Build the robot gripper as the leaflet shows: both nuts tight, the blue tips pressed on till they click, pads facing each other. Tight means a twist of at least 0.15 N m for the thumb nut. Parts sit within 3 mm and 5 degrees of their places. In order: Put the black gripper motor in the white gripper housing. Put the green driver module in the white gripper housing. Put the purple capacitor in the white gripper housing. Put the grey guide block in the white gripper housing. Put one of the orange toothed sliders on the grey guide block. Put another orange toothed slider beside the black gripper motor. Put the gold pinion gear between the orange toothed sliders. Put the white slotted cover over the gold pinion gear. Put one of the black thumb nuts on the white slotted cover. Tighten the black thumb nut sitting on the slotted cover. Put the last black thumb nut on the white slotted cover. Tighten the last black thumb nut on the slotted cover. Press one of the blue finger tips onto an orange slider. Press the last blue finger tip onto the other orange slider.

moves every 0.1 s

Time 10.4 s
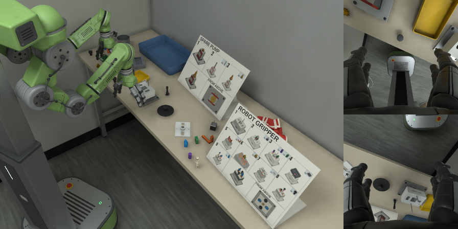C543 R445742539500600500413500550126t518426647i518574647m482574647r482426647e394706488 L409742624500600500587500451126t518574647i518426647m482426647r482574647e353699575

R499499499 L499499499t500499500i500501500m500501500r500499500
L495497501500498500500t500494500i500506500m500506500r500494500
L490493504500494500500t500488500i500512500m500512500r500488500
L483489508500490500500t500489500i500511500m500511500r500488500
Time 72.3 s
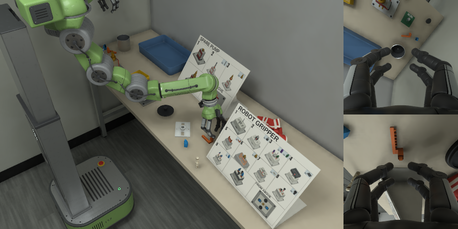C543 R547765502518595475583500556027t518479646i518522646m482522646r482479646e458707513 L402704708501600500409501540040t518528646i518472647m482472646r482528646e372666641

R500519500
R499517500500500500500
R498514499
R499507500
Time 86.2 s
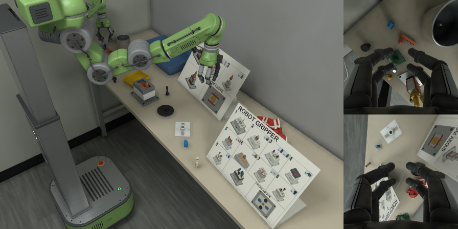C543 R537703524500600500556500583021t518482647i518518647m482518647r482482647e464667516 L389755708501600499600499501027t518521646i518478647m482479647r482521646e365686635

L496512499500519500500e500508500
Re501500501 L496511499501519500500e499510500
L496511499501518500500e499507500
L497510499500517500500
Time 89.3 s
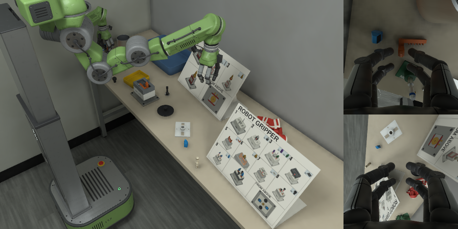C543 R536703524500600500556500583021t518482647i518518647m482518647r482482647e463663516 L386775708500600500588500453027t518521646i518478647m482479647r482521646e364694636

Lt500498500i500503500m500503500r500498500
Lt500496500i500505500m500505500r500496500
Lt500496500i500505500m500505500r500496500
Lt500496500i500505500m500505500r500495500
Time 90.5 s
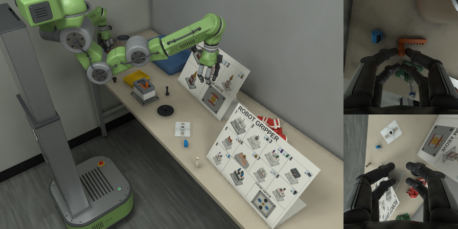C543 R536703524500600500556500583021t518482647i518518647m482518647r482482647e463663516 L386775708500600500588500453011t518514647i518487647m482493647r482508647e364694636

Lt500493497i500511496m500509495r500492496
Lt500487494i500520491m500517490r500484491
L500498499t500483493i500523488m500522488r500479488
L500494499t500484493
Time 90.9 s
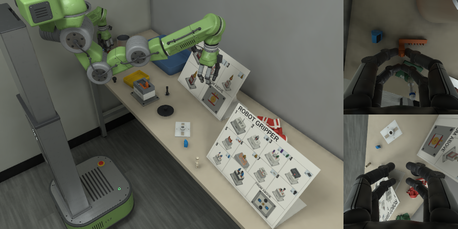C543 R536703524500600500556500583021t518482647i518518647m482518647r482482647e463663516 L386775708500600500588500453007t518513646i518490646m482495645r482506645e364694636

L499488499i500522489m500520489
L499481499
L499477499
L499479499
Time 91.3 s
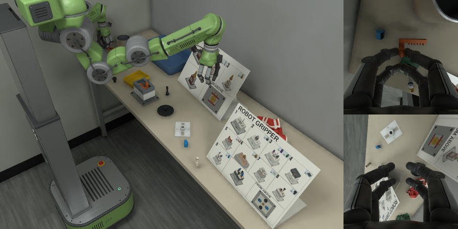C543 R536703524500600500556500583021t518482647i518518647m482518647r482482647e463663516 L386767708500600501588500453006t518512646i518490646m482496645r482506645e364692634

L499485499
hold
L500498500
hold
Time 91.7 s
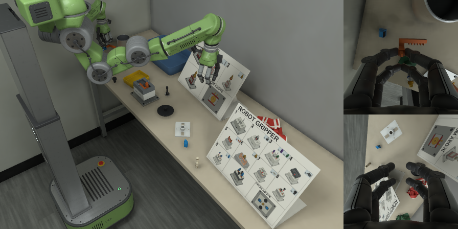C543 R536703524500600500556500583021t518482647i518518647m482518647r482482647e463663516 L386764708500600500588500453006t518512646i518490646m482496645r482506645e364690634

hold
hold
hold
hold
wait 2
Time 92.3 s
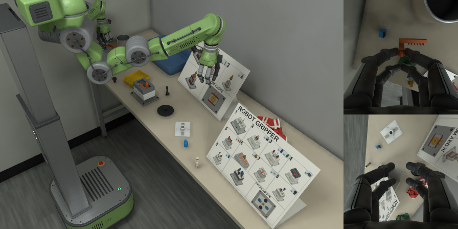C543 R536703524500600500556500583021t518482647i518518647m482518647r482482647e463663516 L386764708500600500588500453006t518512646i518490646m482496645r482506645e364690634

L503494493500501500500
L507486486500502500500
L512476477500503500500
L517468469500504500500
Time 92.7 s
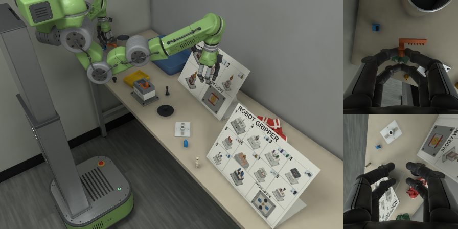C543 R536703524500600500556500583021t518482647i518518647m482518647r482482647e463663516 L390756701500600501587501450006t518512646i518490646m482496645r482506645e364689629

L520464465499505500500
L521464464499505500500
L522467462499505500500e502498477
Re502500501 L523471460499506500500e502507479
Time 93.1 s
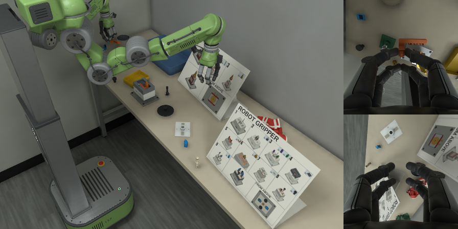C543 R536703524500600500556500583021t518482647i518518647m482518647r482482647e463664516 L400741684500600501583501443006t518512646i518490646m482496645r482506645e364687617

L525478458499506500500
R499499500 L526483455498506500500
L526490453498505500500
L527496452499505500500
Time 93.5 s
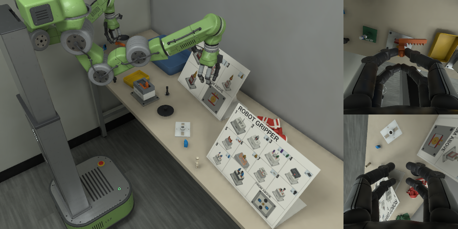C543 R537703524500600500556500583021t518482647i518518647m482518647r482482647e463663516 L410735667500600501578501438006t518512646i518490646m482496645r482506645e363688606

L528499452499505499500
L528500452499505499500
L527500452499505500500
L527500453499505500500
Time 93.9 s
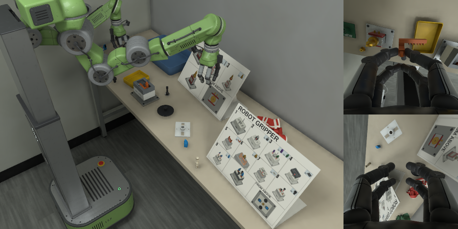C543 R537703524500600500556500583021t518482647i518518647m482518647r482482647e463663516 L423735643500600501572501431006t518512646i518490646m482496645r482506645e362690599

L527501452499506499500
L527503452499506499500
L527507453499505500500
L527510453499505499500
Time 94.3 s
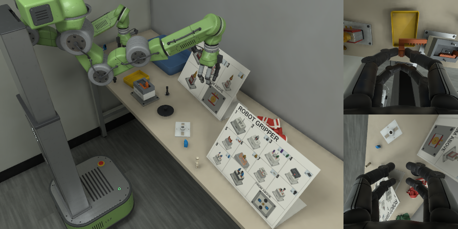C543 R537703524500600500556500583021t518482647i518518647m482518647r482482647e463663516 L435737623500600501567501425006t518512646i518490646m482496645r482506645e364692596

L527514454499505499500
L526517455499505499500
L525518456499505499500
L523518459499505499500
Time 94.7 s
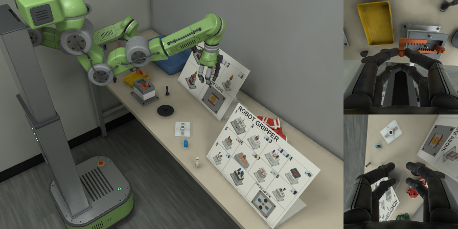C543 R537703524500600500556500583021t518482647i518518647m482518647r482482647e463663516 L446745603500600501561501421006t518512646i518490646m482496645r482506645e370697593

L516516471499504499500
L508513484
L503508493
hold
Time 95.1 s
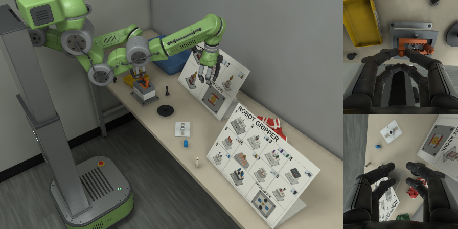C543 R537703524500600500556500583021t518482647i518518647m482518647r482482647e463663516 L450750597500600500559500419006t518512646i518490646m482496645r482506645e373699592

hold
hold
hold
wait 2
L498499501
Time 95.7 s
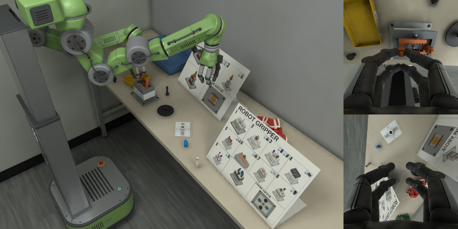C543 R537704524500600500556500583021t518482647i518518647m482518647r482482647e463663516 L450749597501600500559500419006t518512646i518490646m482496645r482506645e373700592

L498499502
hold
hold
hold
L497502499
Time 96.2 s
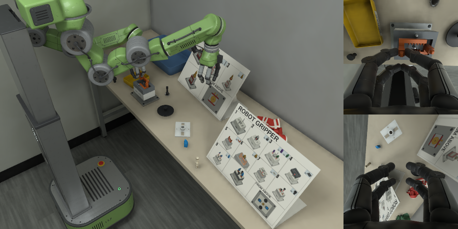C543 R537703524500600500556500583021t518482647i518518647m482518647r482482647e463663516 L450749597501600500559500419006t518512646i518490646m482496645r482506645e373700592

L496504498501501500500
L496505499
L497505500
L498505501
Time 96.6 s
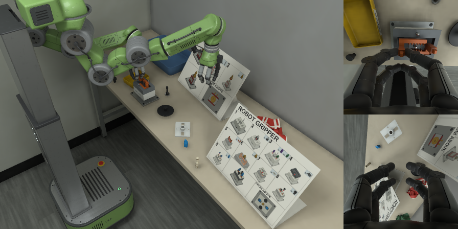C543 R537703524500600500556500583021t518482647i518518647m482518647r482482647e463663516 L449752597501600501558500418006t518512646i518490646m482496645r482506645e372701591

L499504501
L500503501
L500503501
L499504500
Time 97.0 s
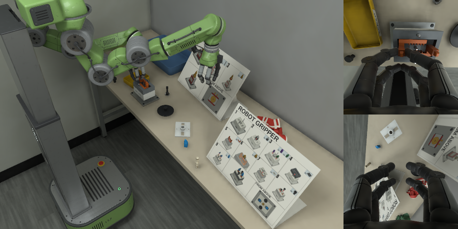C543 R537703524500600500556500583021t518482647i518518647m482518647r482482647e463663516 L449754597501600501558500419006t518512646i518490646m482496645r482506645e372701592

L498503500
L498502500500500499500
hold
L499501500
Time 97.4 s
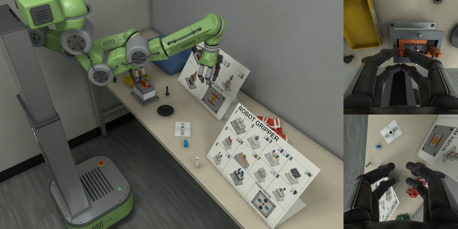C543 R537703524500600500556500583021t518482647i518518647m482518647r482482647e463663516 L449755597501600501558500419006t518512646i518490646m482496645r482506645e372702592

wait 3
Lt500493497i500512495m500510495r500490495
Lt500499500i500501500m500501500r500499500
Lt500501500i500499500m500499500r500501500
Lt500501500i500499500m500499500r500501500
Lt500502499i500498499m500498499r500502499
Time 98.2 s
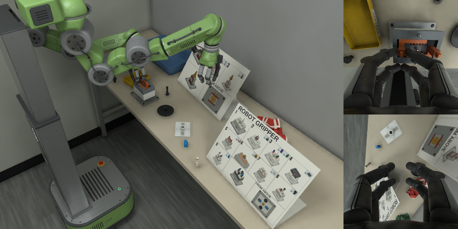C543 R537703524500600500556500583021t518482647i518518647m482518647r482482647e463663516 L449755597501600501558500419011t518514646i518488647m482493646r482508646e372702592

Lt500502500i500498500m500498500r500502500
Lt500506500i500494500m500490500r500508500
Lt500504500m500490501r500508501
Lt500502500r500507501
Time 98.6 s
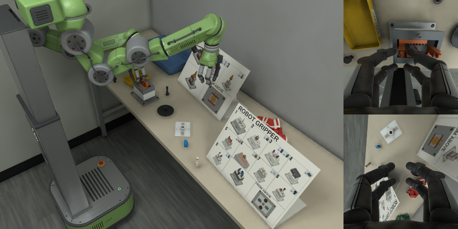C543 R537703524500600500556500583021t518482647i518518647m482518647r482482647e463663516 L449755597501600501558500419021t518519646i518483646m482485646r482515646e372702592

Lt500499500m500495501r500504501
L498495500
L498487500
L497482504500496500500t500503500i500497500m500496500r500504500
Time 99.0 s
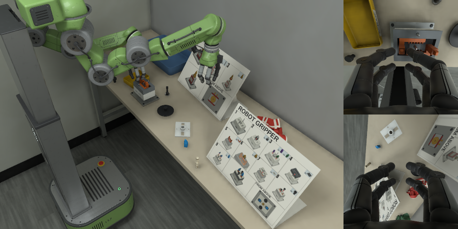C543 R537703524500600500556500583021t518482647i518518647m482518647r482482647e463663516 L449752597501600501559500419021t518518646i518482646m482482647r482518647e372701591

L495481510500489500500
L493484515500484500500i500497500
L492490518499482500500m500499500
L492495519499482500500
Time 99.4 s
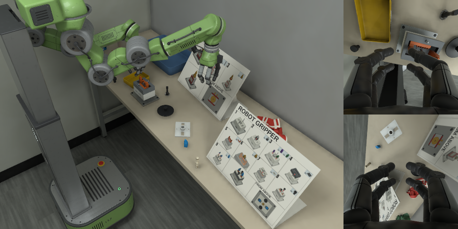C543 R537703524500600500556500583021t518482647i518518647m482518647r482482647e463663516 L447746604502600500576499435027t518521646i518479646m482478647r482521647e371699593

L493495518500482500500
L492495518500482500500
L492495518500482500500
L492495518500481500500
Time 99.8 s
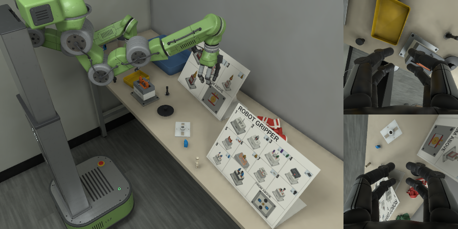C543 R537703524500600500556500583021t518482647i518518647m482518647r482482647e463663516 L444744612502600500591499459027t518521646i518478646m482478647r482521647e370700594

L492496518500482501500
L492496518500482501500
L492495518500482500500
L492495518500482500500
